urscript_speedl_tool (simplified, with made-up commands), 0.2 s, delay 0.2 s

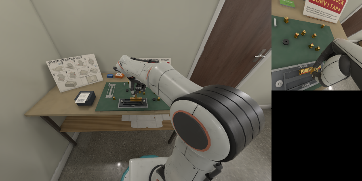R -5 483 531, -10 98 -15, 65 18 74, 0, tips 17 52 175, 23 82 177, 10 64 89, -14 61 79, -31 59 72. Base. Head -3 40. Camera 590, 0 64 77, 100 0 0

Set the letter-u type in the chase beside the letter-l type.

speedl(in_tool([0.095, -0.022, 0.022, 0.03, -0.25, -1.12]), a=5)
rq_move(255)
set_thumb([0.000, 0.000, 0.000])
set_index([0.000, 0.000, 0.000])
set_middle([0.000, 0.000, 0.000])
set_ring([0.000, 0.000, 0.000])
set_little([0.000, 0.000, 0.000])
set_base([0.000, 0.000, 0.00])
set_head([0.00, 0.00])
